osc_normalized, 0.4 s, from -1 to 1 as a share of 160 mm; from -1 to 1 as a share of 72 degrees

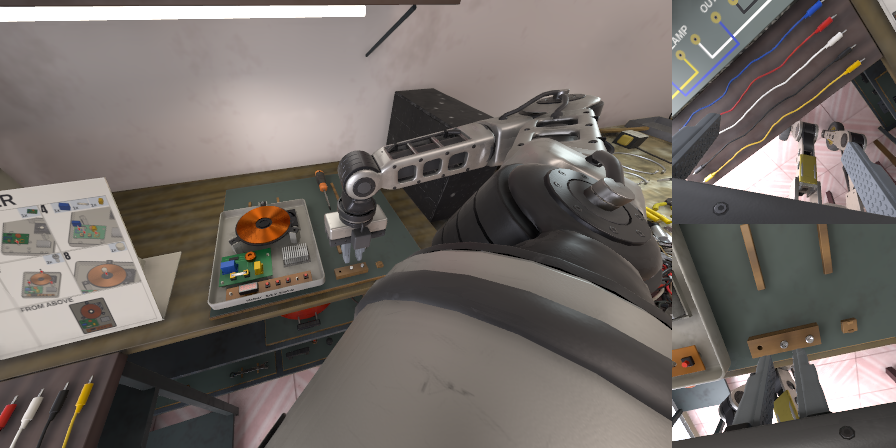R 250 -328 881, 0 0 -100, -60 -80 0, 18. L 403 295 1081, 0 0 -100, 0 -100 0, 110. Base. Head -52 45. Camera 90 -64 1286, 44 -56 -71, -79 -62 0

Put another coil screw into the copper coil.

[-0.002, -0.004, -0.048, 0.000, 0.001, 0.004, 0.68, 0.000, 0.000, 0.000, 0.000, 0.000, 0.000, -1.00, 0.000, 0.000, 0.000, 0.000, 0.000]
